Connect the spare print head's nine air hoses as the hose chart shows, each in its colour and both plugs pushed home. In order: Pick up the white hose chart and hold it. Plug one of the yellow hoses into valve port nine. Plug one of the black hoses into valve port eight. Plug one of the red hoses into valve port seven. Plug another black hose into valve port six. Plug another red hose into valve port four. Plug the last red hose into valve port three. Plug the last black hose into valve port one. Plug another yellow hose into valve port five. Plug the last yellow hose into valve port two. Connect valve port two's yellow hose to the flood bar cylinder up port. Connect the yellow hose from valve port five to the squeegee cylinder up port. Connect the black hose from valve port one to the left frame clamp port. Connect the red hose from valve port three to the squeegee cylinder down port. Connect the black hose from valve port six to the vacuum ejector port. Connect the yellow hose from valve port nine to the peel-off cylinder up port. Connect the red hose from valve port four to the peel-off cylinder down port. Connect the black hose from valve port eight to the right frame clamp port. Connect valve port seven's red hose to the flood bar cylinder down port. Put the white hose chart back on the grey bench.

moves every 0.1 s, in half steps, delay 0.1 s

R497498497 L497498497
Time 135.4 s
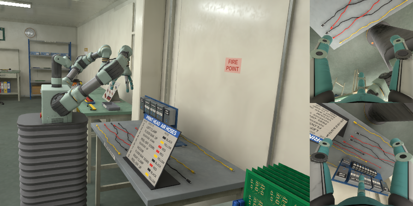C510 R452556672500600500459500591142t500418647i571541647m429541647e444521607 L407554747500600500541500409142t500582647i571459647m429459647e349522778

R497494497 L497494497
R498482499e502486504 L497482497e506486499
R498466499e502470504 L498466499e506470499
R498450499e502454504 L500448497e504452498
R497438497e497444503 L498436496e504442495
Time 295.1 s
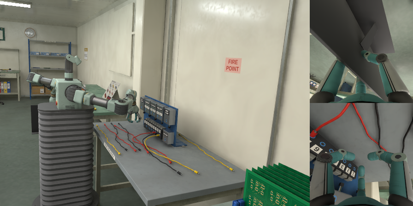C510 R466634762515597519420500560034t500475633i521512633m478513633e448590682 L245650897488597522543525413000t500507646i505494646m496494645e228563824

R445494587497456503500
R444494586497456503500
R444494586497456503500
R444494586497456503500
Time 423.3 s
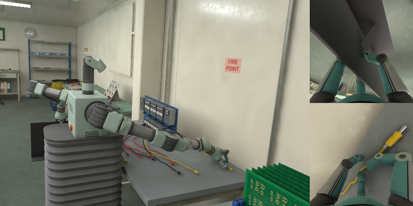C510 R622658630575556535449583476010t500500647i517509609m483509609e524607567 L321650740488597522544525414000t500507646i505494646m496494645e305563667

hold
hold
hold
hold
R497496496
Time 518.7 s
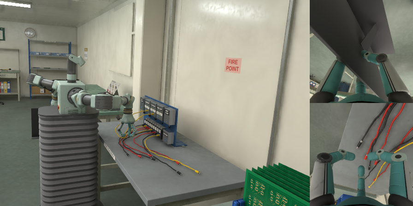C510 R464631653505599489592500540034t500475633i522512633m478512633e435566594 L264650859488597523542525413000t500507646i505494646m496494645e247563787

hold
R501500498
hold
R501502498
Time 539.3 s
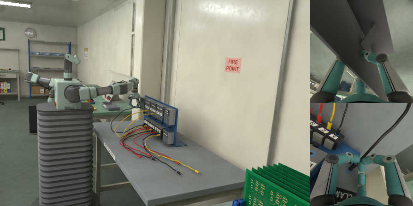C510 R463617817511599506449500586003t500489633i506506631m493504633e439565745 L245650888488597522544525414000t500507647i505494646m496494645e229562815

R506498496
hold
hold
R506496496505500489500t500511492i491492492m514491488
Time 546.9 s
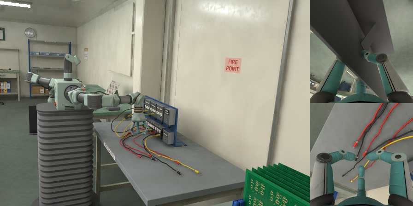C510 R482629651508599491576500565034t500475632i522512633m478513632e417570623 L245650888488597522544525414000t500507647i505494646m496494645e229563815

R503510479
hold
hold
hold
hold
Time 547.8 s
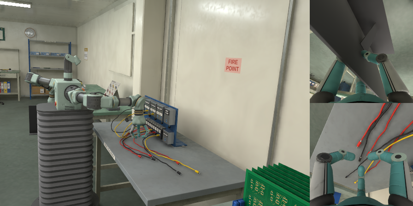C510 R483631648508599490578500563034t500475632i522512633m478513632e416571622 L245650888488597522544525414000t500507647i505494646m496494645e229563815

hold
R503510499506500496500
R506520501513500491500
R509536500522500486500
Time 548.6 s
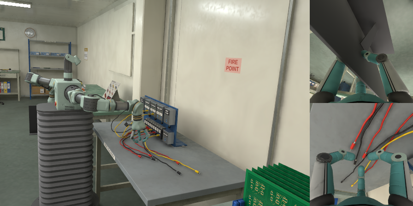C510 R485640649517598506577483561034t500475632i522512633m478513632e411575618 L245650888488597522544525414000t500507647i505494646m496494645e229563815

R513576501527498480500
R507568499518498486500
R504556497
R505540494
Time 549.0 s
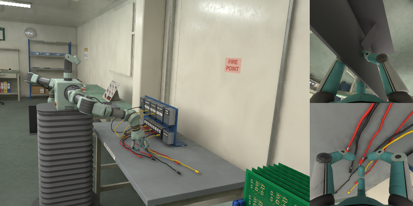C510 R488653650528593523573464558034t500475632i522512633m478513632e408577617 L245650888488597522544525414000t500507647i505494646m496494645e229563815

R510526489
R517514477
R524506467
R528504463
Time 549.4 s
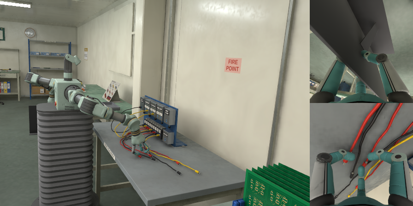C510 R490658648529593524573463558033t500476632i522512633m478513632e410577618 L245650888488597522544525414000t500507647i505494646m496494645e229563815

R530502459t500498501
R531502457
R530498459
R523482469t500498502
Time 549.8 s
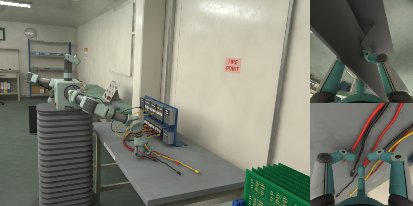C510 R494658642529593524573463558033t500476631i522512633m478513632e413577620 L245650888488597522544525414000t500507647i505494646m496494645e229563815

R513460482499500502500t500498502
R503440493493500506500
R494432495484502510500t500501500
R489428495475504515500t500501499e506476505 Le501498498
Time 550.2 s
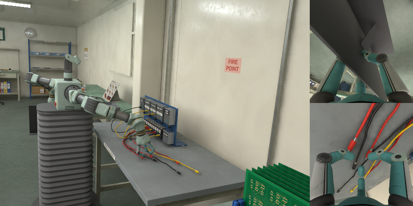C510 R497651638527594522573466559035t500474633i522512633m478513632e414576620 L245650887488597522544526414000t500507647i505494646m496494645e229563815

R485428493468504521500
R485428493466502522500
R485432493465502523500
R488442492469502519500
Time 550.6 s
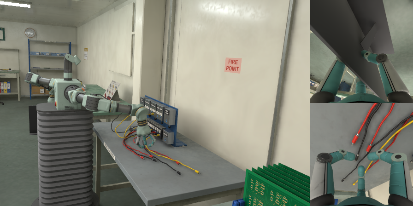C510 R494639637516599504577485562034t500475632i522512633m478513632e417572623 L245650888488597522544525414000t500507647i505494646m496494645e229563815

R491452496475502515500
R493472497
R496486498493500506500
hold
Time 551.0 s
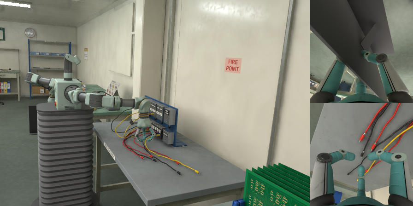C510 R493632636509599491579499562034t500475632i522512633m478513632e420569625 L245650888488597522544525414000t500507647i505494646m496494645e229563815

hold
hold
R492520503500496500500
R484542510500494500500
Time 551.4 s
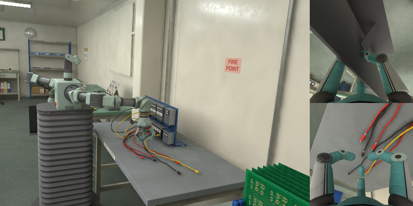C510 R493632636508599490578500562034t500475632i522512633m478513632e420569625 L245650888488597522544525414000t500507647i505494646m496494645e229563815

R475572521502490501500
R469592528502486501500
R469606528502484501500
R471610524500486500500
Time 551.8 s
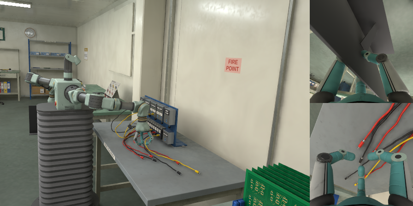C510 R489642640508599491575500566034t500475632i522512633m478513632e419572624 L245650888488597522544525414000t500507647i505494646m496494645e229563815

R480598515
R490580507
R497560501
R499544497503500499500
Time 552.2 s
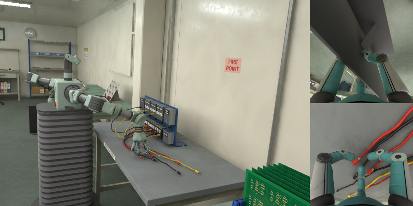C510 R485661643508599491571501571034t500475632i522512633m478513632e421576625 L245650888488597522544525414000t500507647i505494646m496494645e229563815

R498528495
Rt500505500i503503503m504498500
Ri504503505
Rm504498500
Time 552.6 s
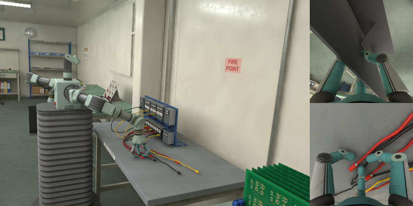C510 R485663644509599493571499571030t500476632i518511627m479512632e421576625 L244650888488597522544525414000t500507647i505494646m496494645e229563815

Rt500503500i506503506m504498500
Rt500503501i505503506m504498500
Ri505503506m504498500
Rt500503501i505503506m504497500
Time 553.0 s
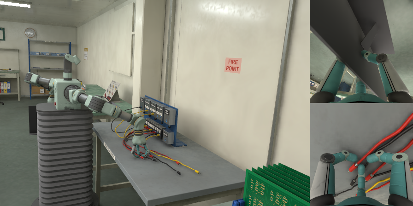C510 R485663644509599494571498571024t500482632i519511627m484510633e421576625 L244650888488597522544525414000t500507647i505494646m496494645e229563815

Rt500503500m504497500
Rt500503500m504497500
Rt500503501i505503506m504498500
Rt500503501m505498500
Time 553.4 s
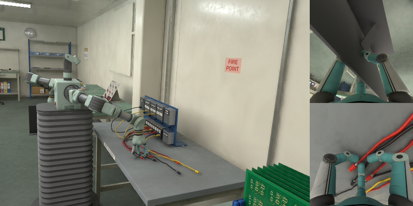C510 R485663644509599494571498571017t500486632i519511626m489506633e421576625 L244650888488597522544525414000t500507647i505494646m496494645e229563815

Rt500503501i506503506m501500500
Rt500504500
Rt500504500
Rt500504500
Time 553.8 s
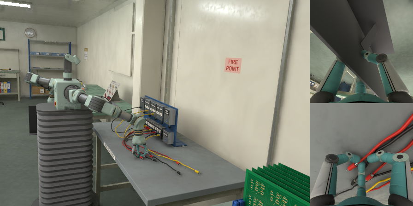C510 R485663644509599493571498571015t500489632i520512627m490507633e421576625 L244650888488597522544525414000t500507647i505494646m496494645e229563815

Rt500499500m500498499
Rt500502498i501500504m505495496
Rt500505496i497498502m509493493
Rt500508495i495497501m511492491
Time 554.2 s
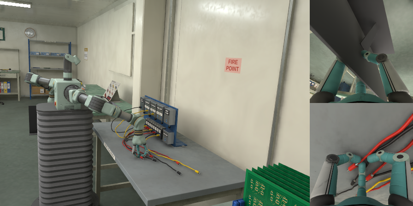C510 R485663644509599494571498571013t500490632i520511626m491507632e421577625 L244650888488597522544525414000t500507647i505494646m496494645e229563815

Rm510493492
hold
Ri496498502
R501510489
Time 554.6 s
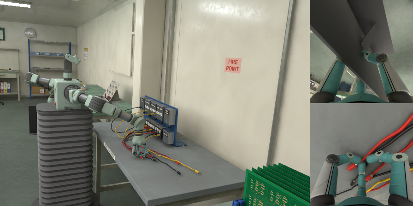C510 R485663644509599494571498571011t500491631i518511625m492506632e421577625 L244650888488597522544525414000t500507647i505494646m496494645e229563815

R501502489
R501492489
R502484492
R499472497
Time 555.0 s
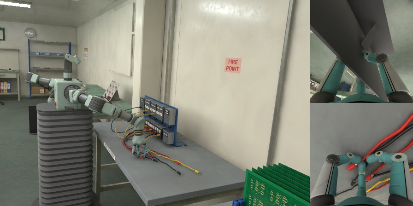C510 R485663644508599493571499571010t500491631i518511627m492506632e420576625 L245650888488597522544525414000t500507647i505494646m496494645e229563815

R496458503t500506497i498498501m509493494
R493446506t500504498i501500502m506495496
R491438509i502500502m505495497
R492448507t500504498i501500501
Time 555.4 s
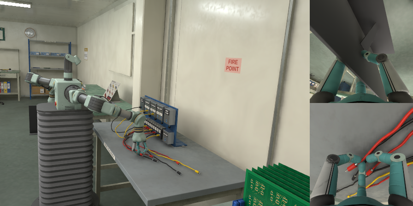C510 R485657644508599492571500571010t500491632i517511629m492506633e419575624 L245650888488597522544525414000t500507647i505494646m496494645e229563815

R494468504
Ri501499501m506495496
Rt500505497
hold
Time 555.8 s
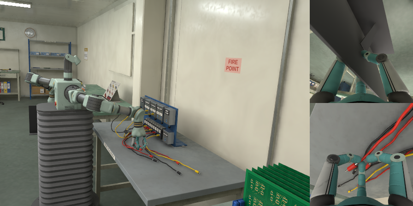C510 R484650645509599492571500570010t500491633i517511629m492506633e417574622 L245650888488597522544525414000t500507647i505494646m496494645e229563815

hold
hold
hold
hold
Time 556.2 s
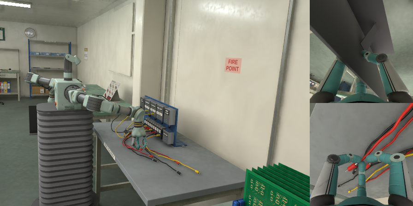C510 R484650645508599492571500570010t500491633i517511630m492506634e417574622 L245650888488597522544525414000t500507647i505494646m496494645e229563815

hold
hold
hold
hold
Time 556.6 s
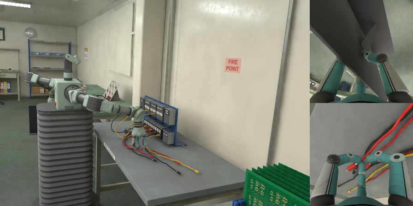C510 R484650645508599492571500570010t500491633i517511630m492506634e417574622 L245650888488597522544525414000t500507647i505494646m496494645e229563815

hold
hold
hold
R492490512500492500500
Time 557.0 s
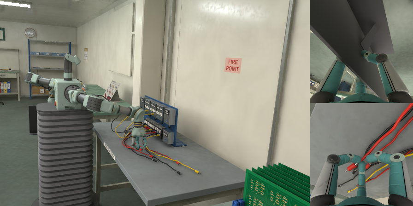C510 R484650645508599492571500571010t500491633i517511630m492506634e417574622 L245650888488597522544525414000t500507647i505494646m496494645e229563815

R485480528500484500500
R474468547502472501500
R466458559501464503500
R460452567501458503500
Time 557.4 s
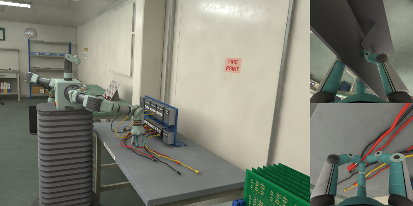C510 R482648649509599493565500576010t500491633i517511630m492506634e416574622 L245650888488597522544525414000t500507647i505494646m496494645e229563815

R457450573501456503500
R456450575501456503500
R456450576501456503500t500506496i499498500m508494494
R456450576501456503500t500505497i501499500m507494495
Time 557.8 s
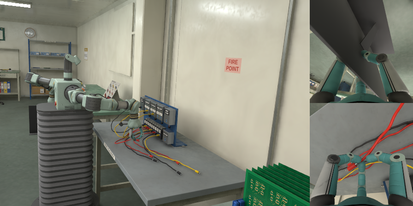C510 R475639662509599495544500590010t500491633i517511630m492506634e415573621 L245650888488597522544525414000t500507647i505494646m496494645e229563815

R457450579501454503500
R455452583500454504500e524476520
R454452584500454504500e530472525
R451452587500456504500e533466529
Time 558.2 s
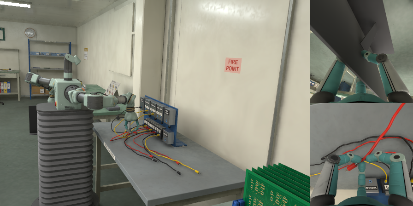C510 R467631676509600498518501598010t500491633i517511630m492506634e418571623 L245650888488597522544525414000t500507647i505494646m496494645e229563815

R449454591500456504500e539464536
R447454595501456503500e544460547
R447456599501456503500
R446456603501456503500
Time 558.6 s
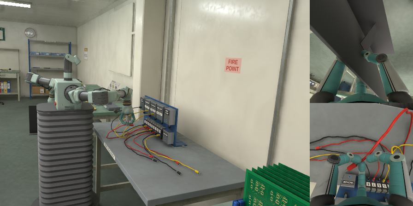C510 R458623692507600500491501600010t500491633i517511630m492506634e424565629 L245650888488597522544525414000t500507647i505494646m496494645e229563815

R444458606500456504500
R440460609500456504500
R441462612500458504500
R445464613499458502500
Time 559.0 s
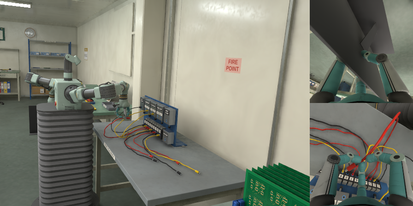C510 R449616711506600501465501594010t500491633i517511630m492506634e434556641 L245650888488597522544525414000t500507647i505494646m496494645e229563815

R452466617499460502500
R460468618501464503500i500499501
R472472622501468503500
R488476625501472503500t500506496i500499500
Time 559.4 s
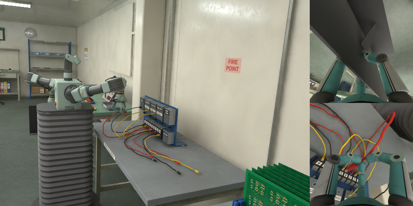C510 R440610732504600501444502583010t500491633i517511630m492506634e443547661 L245650888488597522544525414000t500507647i505494646m496494645e229563815

R504482628500476500500t500506497
R523486626502482501500i500499500
R537494623502488501500t500506496m508494494
R552498617t500507495i498498499m509493493
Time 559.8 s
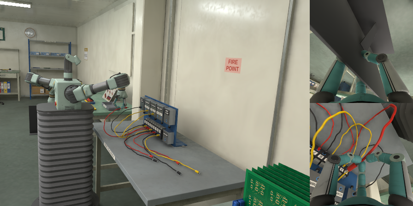C510 R440607754503600501432501573010t500492634i517511630m492507634e448543684 L245650888488597522544525414000t500507647i505494646m496494645e229563815

R560502614t500508495i497497498m510492492
R566506606t500508494i496496498m511491491
R567512597t500509494i495496497m512491490
R565518579t500510493i494495496m513490489
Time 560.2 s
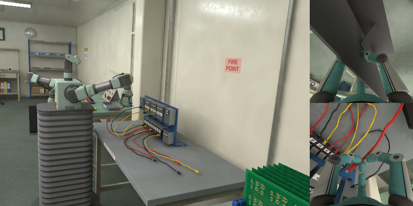C510 R450607775502600501430501572009t500492634i517511630m492507634e449546703 L245650888488597522544525414000t500507647i505494646m496494645e229563815

R560522561
R558530542
R556534531
R553538523t500509494i495497498m512491491
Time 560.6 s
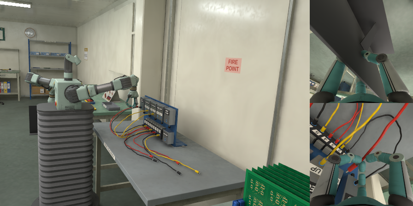C510 R460611788502600501430501572009t500492634i517510630m492507634e449552717 L245650888488597522544525414000t500507647i505494646m496494645e228563815

R545534517t500506496i499498500m509493494
R529522509i500499500m508493494
hold
hold
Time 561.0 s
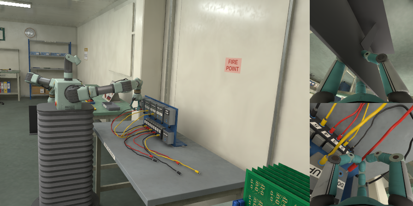C510 R468618792502600502430501572009t500492634i517511631m492507635e449558722 L245650888488597522544525414000t500507647i505494646m496494645e228563815

hold
hold
hold
hold
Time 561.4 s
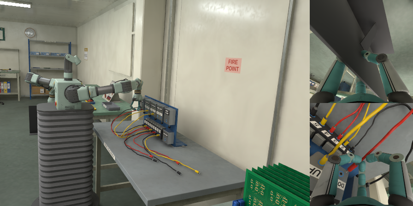C510 R469618792503600502430501572009t500492634i517511630m492507635e449558722 L245650888488597522544525414000t500507647i505494646m496494645e228563815

R500496496
hold
hold
R506496496498504499500
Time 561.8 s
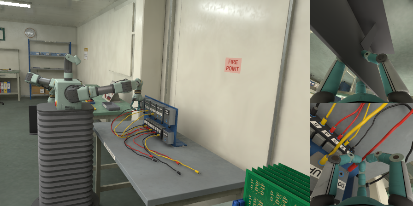C510 R469618792503600502430501572009t500492634i517511630m492507635e449558722 L245650888488597522544525414000t500507647i505494646m496494645e228563815

R512494499498508499500
R517494501497510501500
R516494503497510501500
R514498502
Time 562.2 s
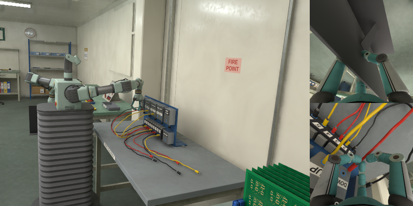C510 R470617792503600501433502574009t500492634i517511630m492507635e448558724 L245650888488597522544525414000t500507647i505494646m496494645e228563815

R510500502498504499500
R508502502
R508502502
R508502502
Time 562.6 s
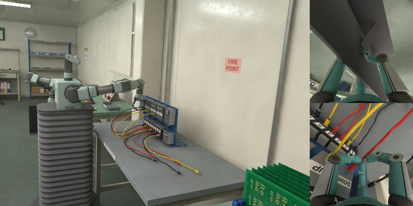C510 R473617793503600499435503576009t500492634i517511630m492507635e447559727 L245650888488597522544525414000t500507647i505494646m496494645e228563815

R507500503
R506498501
R507494499501500498500
R507492499504500491500t500507495i498497499m509492493
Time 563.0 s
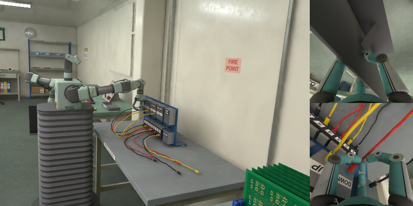C510 R474618794503600499435503576009t500492634i517511630m492507635e447559729 L245650888488597522544525414000t500507647i505494646m496494645e228563815

R507492499510500483500t500508494i497497498m510492492
R508490497514500475500t500509494i496496498m511491491
R508490497514500475500t500509493i495496497m512491490
R508492497508500482500t500510493i494495496m514490489
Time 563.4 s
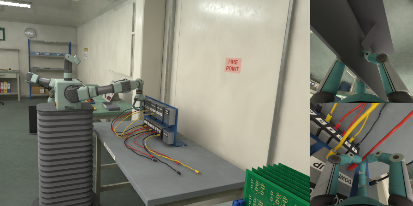C510 R474617795511599503435505576009t500492634i516511630m492507635e448559725 L245650888488597522544525414000t500507647i505494646m496494645e228563815

Rt500511492i493495496m514489488
hold
hold
hold
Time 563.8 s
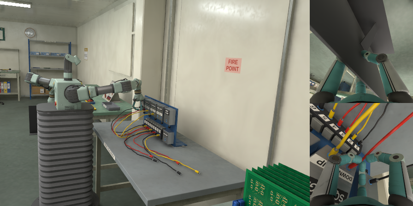C510 R475617795518598506436507576009t500493634i516511630m492507635e449558722 L245650888488597522544525414000t500507647i505494646m496494645e229563815

hold
R507496494508502484500t500515488i488491491m520486481
R508498493514502471500t500519483i482488485m525483473
R510498493518500462500t500519483i481488485
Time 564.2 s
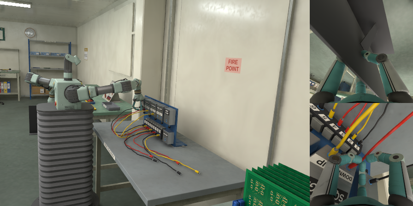C510 R475617795522597508436508577008t500493634i516510630m492508635e449558720 L245650888488597522544525414000t500507647i505494646m496494645e229563815

R510498493519500460500t500519483m526482473e507492466
R511498496514500471500t500519483i491494494m526481473
R513496500t500519484i496497501m526480473
R515494500t500519484i500499504m527479473
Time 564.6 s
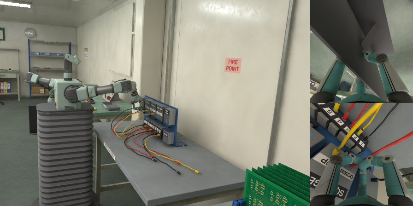C510 R476618795539591516438513578000t500496633i499500618m493509634e450557715 L245650888488597522544525414000t500507647i505494646m496494645e229563815

R518494500t500519483i500499503
R522494501t500520482i499499501m528478471
R523494502m529477471
R523494502
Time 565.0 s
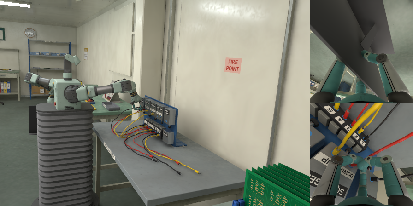C510 R476617795541590517438514578000t500497634i498500619m493511635e450557715 L244650888488597522544525414000t500507647i505494646m496494645e229563815

Rt500520482i499498501
R523496502m529476470
hold
Ri499498500
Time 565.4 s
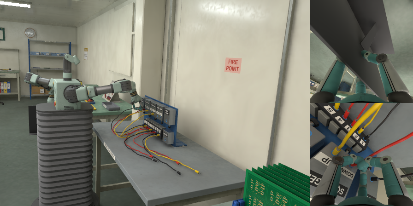C510 R476617795541590517438514577000t500498634i497500620m493511635e450557715 L244650887488597522544525414000t500507647i505494646m496494645e228563815

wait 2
Ri499498501
R524494500
R524492500
R525492498
